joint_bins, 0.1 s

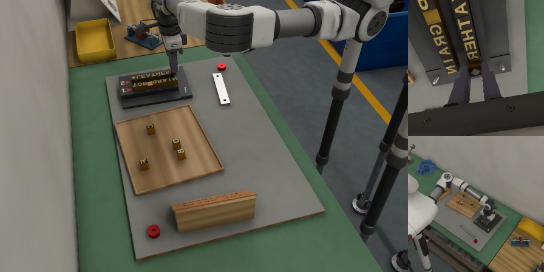R joints -17 100 100 104 82 77 -83, 651 -278 69, 0 -1 -100, -4 -100 1, 18. Torso joints 627. Base. Camera 822 780 772, -17 -71 -68, -96 26 -3

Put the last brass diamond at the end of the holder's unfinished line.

129 126 130 127 130 127 129 0 128 128 128 128
